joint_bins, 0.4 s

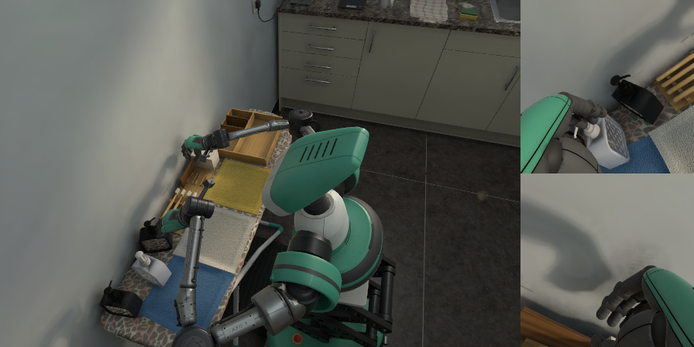R joints 82 61 -67 106 -145 61 -121, 663 -269 884, 33 -4 -94, 94 -11 33, 17, tips 15 31 124, 21 62 126, 4 62 126, -13 63 121, -28 65 109. L joints 108 51 -68 125 70 -98 69, 485 120 992, 0 0 -100, -100 0 0, 96, tips 15 12 123, 21 -106 124, 4 -106 125, -13 -107 122, -28 -104 102. Torso joints 147. Base. Camera 48 550 1903, 23 -61 -76, -95 -30 -5

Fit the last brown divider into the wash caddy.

119 116 122 119 109 108 130 44 128 128 128 128 128 128 128 128 128 128 128 128 128 128 128 128 128 128 128 128 128 128 255 128 128 128 128 128 128 128 128 128 128 128 128 128 128 128 128 128 128 128
